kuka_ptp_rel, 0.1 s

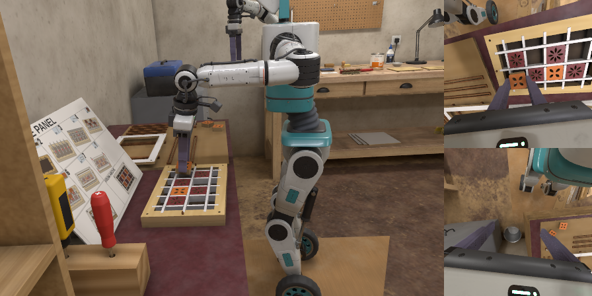R joints 135 54 -100 124 -54 98 -110, 310 -208 281, 0 0 -100, 0 100 0, 128. L joints 105 106 -105 94 94 -81 -1, 320 593 68, 16 -11 -98, -18 97 -14, 43. Torso joints 386. Base. Camera -19 1447 450, 23 -91 -35, -97 -23 -5

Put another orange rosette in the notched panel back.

L: PTP_REL {A1 -0.05, A2 0.04, A3 -0.07, A4 0.10, A5 -0.01, A6 0.12, A7 0.05}
L: GRIP(33.7)
